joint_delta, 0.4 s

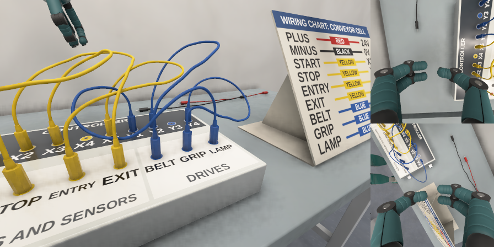R joints 124 55 -64 59 112 -104 41, 589 -149 1147, 0 32 -95, 100 0 0, 17, tips 0 -17 130, 12 17 130, -12 17 130. L joints 115 68 -79 72 111 -86 50, 614 259 1006, 7 -21 -98, -94 -35 1, 17, tips 0 18 129, 12 -17 131, -12 -16 131. Torso joints 416. Base. Head 0 23. Camera 194 0 983, 92 0 -39, 0 -100 0

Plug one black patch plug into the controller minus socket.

R500501500502500500501499t500499500i500500500m500500500 L500501500502500500501501t500500500i500500500m500500500 B569453526
